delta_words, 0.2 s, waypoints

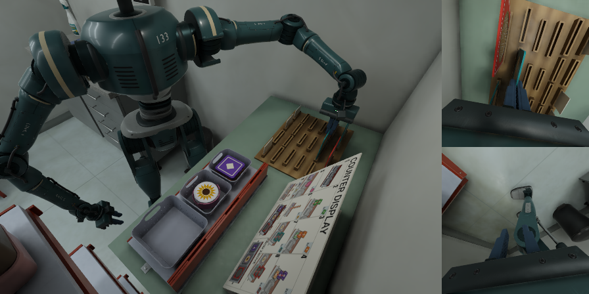R -508 944 473, 33 91 24, -43 -8 90, 30. L 400 558 625, 0 100 0, -79 0 61, 2. Base. Camera 1509, -2 71 70, 100 3 0

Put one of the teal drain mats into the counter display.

L left 4 up 30 near 3 tipaway 0 close 2
